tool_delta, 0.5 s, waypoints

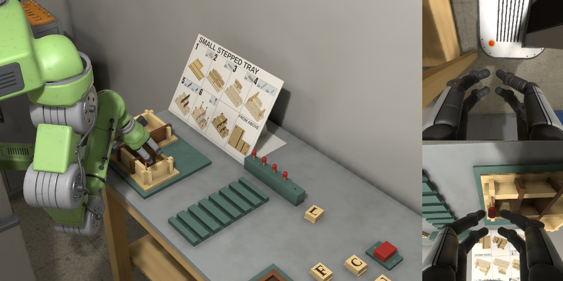R -185 1053 1313, 35 88 31, -64 -2 77, 24, tips 19 -20 147, 18 21 146, -18 17 146, -18 -16 146. L -490 1350 1347, 0 100 0, -82 0 -57, 9, tips 18 13 147, 18 -12 146, -18 -12 147, -18 13 146. Base. Camera 1980, 0 61 79, 100 0 0

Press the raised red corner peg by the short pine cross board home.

R492501483500500500501t500500500i500500500m500502500r500496500 L500499500500501499501t500500500i500500501m500500500r500500501 B500500500
